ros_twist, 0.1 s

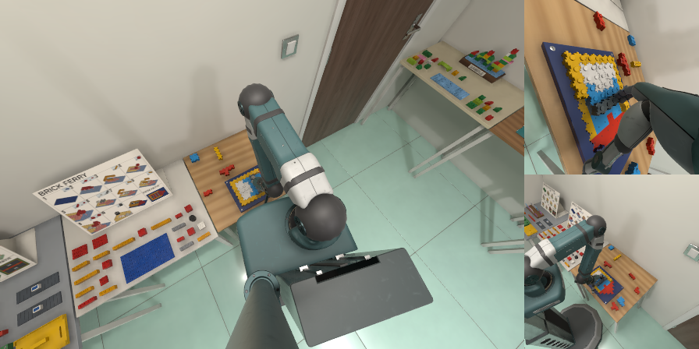R 344 50 52, 6 -31 -95, 80 59 -14, 96, tips 16 -23 117, 21 117 118, 4 117 119. Base. Camera -2 157 994, 40 -11 -91, -27 -96 0

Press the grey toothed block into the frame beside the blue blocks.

twist: {linear: {x: -0.002, y: -0.002, z: -0.045}, angular: {x: 0.00, y: 0.00, z: 0.00}}
gripper: {position: 0.096}
thumb: {thumb_x: 0.000, thumb_y: 0.000, thumb_z: 0.000}
index: {index_x: 0.000, index_y: 0.000, index_z: 0.000}
middle: {middle_x: 0.000, middle_y: 0.000, middle_z: 0.000}
cmd_vel: {linear: {x: 0.000, y: 0.000}, angular: {z: 0.00}}
